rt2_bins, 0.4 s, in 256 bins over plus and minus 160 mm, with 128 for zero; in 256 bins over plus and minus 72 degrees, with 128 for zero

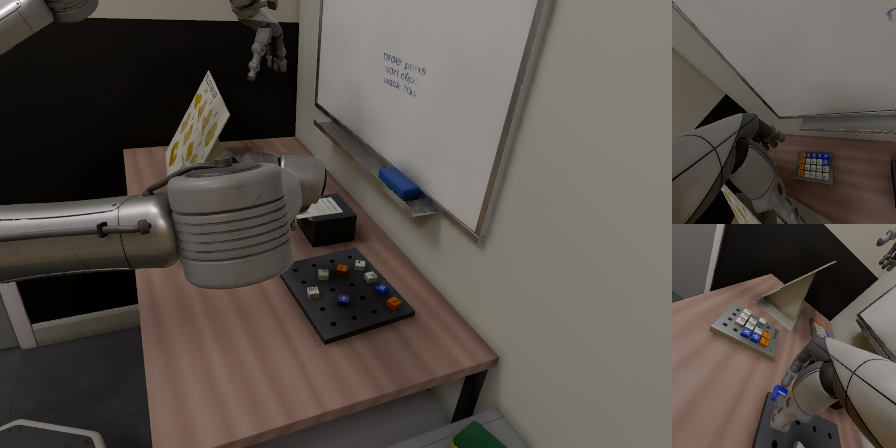R 639 -147 846, 3 0 -100, 33 95 1, 5, tips 17 35 123, 19 66 124, 7 47 72, -10 44 64. L 799 162 1113, 0 0 -100, -87 -50 0, 104, tips 9 10 133, 25 -112 135, 6 -113 135, -11 -113 131. Base. Camera 214 -817 1379, 56 65 -51, 79 -61 8

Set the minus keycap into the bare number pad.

0 94 178 125 129 129 203 255 128 128 128 128 128 128 128 128 128 128 128 128 128 128 128 128 128 128 0 128 128 128 128 128 128 128 128 128 128 128 128 128 128 128
